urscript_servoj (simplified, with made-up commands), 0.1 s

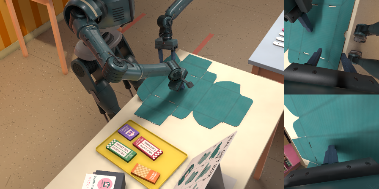R joints 74 28 -105 91 -91 42 -121, 448 -7 16, 2 49 -87, 1 -87 -49, 0. L joints 91 36 -122 134 46 -56 21, 318 68 71, 25 -28 -93, -97 0 -26, 62. Torso joints 378. Base. Camera 1030 -1201 1179, -42 61 -68, 84 55 -3
right: servoj([1.2935, 0.4877, -1.8254, 1.5815, -1.5805, 0.7335, -2.1195])
right: rq_move(255)
left: servoj([1.5881, 0.6220, -2.1350, 2.3418, 0.8059, -0.9800, 0.3632])
left: rq_move(112)
set_torso([0.378])
set_base([0.000, 0.000, 0.0000])

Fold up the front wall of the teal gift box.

right: servoj([1.2823, 0.4771, -1.8375, 1.5670, -1.5735, 0.7362, -2.1287])
left: servoj([1.6546, 0.6183, -2.1367, 2.2621, 0.9052, -0.9124, 0.2824])
left: rq_move(116)
set_torso([0.377])
set_base([0.000, 0.000, -0.0001])
